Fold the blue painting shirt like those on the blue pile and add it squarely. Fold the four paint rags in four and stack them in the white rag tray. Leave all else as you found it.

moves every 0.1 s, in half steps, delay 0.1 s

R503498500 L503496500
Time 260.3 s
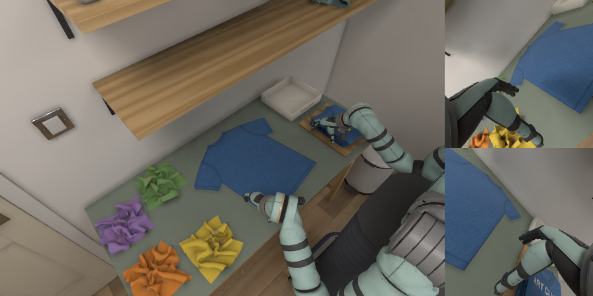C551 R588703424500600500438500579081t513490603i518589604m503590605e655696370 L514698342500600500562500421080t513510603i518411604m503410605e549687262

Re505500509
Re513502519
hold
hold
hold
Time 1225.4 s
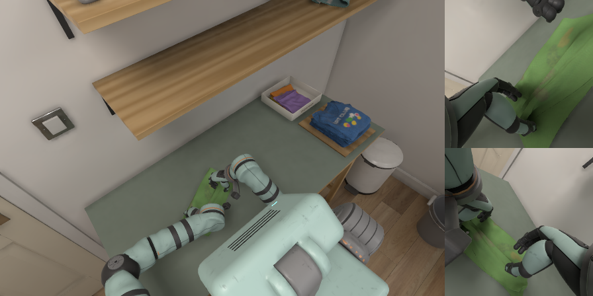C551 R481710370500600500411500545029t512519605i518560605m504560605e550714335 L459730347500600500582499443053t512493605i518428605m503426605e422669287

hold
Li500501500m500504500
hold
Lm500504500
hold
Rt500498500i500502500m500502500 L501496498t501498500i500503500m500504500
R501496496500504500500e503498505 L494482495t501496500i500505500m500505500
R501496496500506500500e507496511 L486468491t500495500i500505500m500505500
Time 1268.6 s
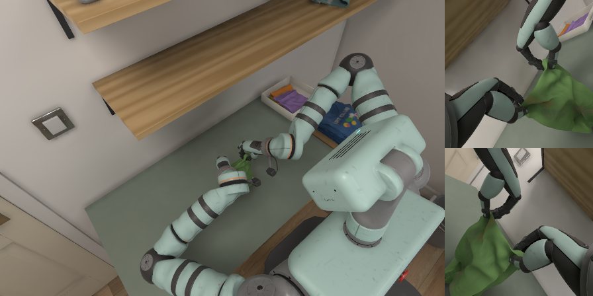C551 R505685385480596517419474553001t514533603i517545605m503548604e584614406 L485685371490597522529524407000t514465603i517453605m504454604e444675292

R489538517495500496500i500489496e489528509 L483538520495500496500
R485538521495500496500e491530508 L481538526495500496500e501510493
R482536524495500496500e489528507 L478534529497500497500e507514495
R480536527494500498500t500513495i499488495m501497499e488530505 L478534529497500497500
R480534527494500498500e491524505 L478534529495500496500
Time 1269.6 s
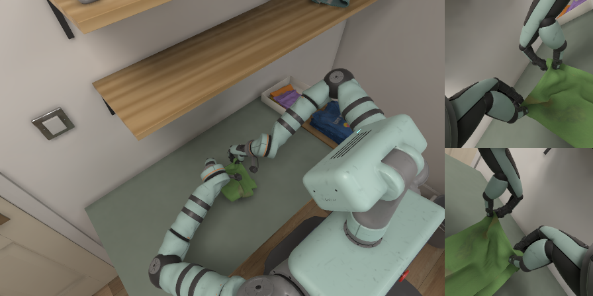C551 R495707398488599507418486555001t514533603i518545605m504547604e577628409 L473707385497599513530514406000t514465603i517453605m504454604e448681293

R481532526494500498500 L479532525495500496500
R481532526494500498500 L481532526497500497500
R481530526497500497500e475520495 L481532526497500497500
R481530526497500497500e472518492 L479532525497500497500
R480530527495500496500 L478532526497500497500
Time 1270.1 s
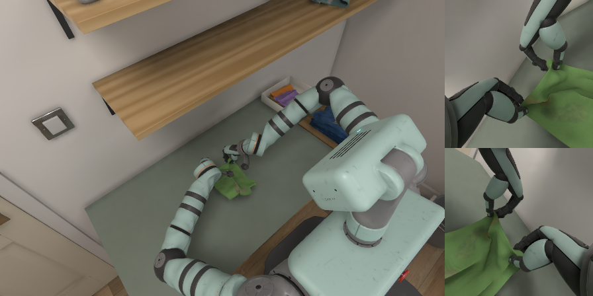C551 R489717406491600503417491555001t514533604i518545605m504547604e572634408 L468717393500600509530508405000t514465603i517453605m504454604e451682297

R481530526495500496500 L480532527497500497500
R482532524497500497500 L482532524497500497500
R484530523497500497500 L482528521497500497500
R486526520497500497500 L486526520497500497500
R491520514 L488520514
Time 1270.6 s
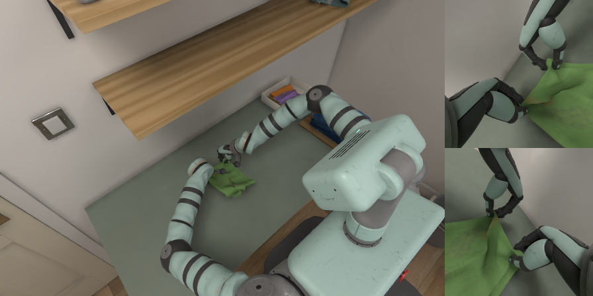C551 R483727413494600498417496555001t514533604i518545605m504547604e565640405 L462727400503600505530504405000t514465603i517453605m504454604e455682302

R494514508 L492512509498500499500
R497506503500500500500 L496504505
Rm500497499
hold
hold
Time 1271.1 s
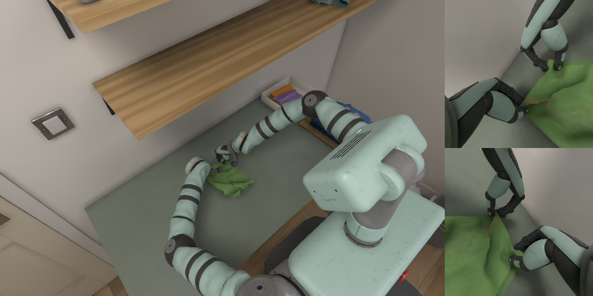C551 R482730415495600498417497555001t514533604i518545605m503547604e563642404 L460729402504600504530503405000t514466603i517453605m503454604e456682304

R503492497503500503500 L501494496503500503500
R504486495506500505500 L502488494506500505500
R507478495509500508500 L504480495511500509500
R507474495512500510500 L505474494514500512500
R506474492517500511500 L506472492517498511500
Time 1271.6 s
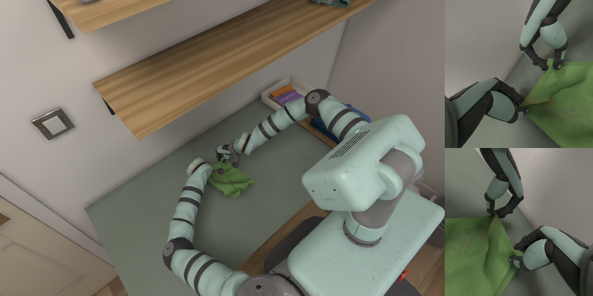C551 R482726414489599505417488555001t514533604i518545605m503547604e568642406 L461726402498599511530511405000t514465603i517453605m503454604e454683301

R506474492520500514500e519510508 L506472492520500514500
R506476492518500515500 L505476491520500514500
R505478491518500515500 L505478491520500514500
R505480494520500514500 L506480492518500515500
R505482494520500514500 L505482494517500514500
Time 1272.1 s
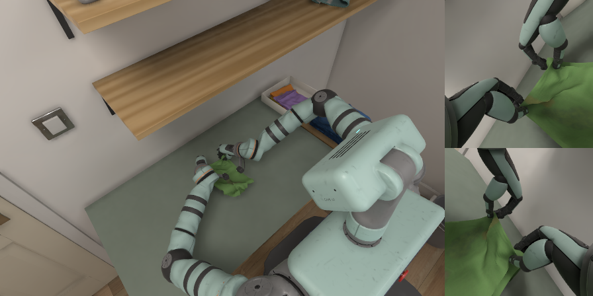C551 R483720413476594522420467551001t514533603i518545605m503547604e574646409 L461720400485595529527532409000t514465603i517453605m503454604e454688295

R505486494517500514500 L505486494517500511500
R505488494514500512500 L505488494517500511500e503512487
R504492495512500507500 L504492495512500510500
R503494497509500508500 L504496495508500506500
L503496497505500504500
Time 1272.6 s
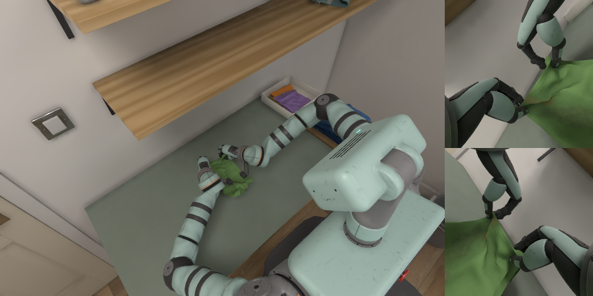C551 R484718413466588534424454546001t514533603i518545606m503547604e577651409 L462718400476588540523545414000t514465603i517453605m503454604e455692291

hold
hold
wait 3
L498498499
hold
hold
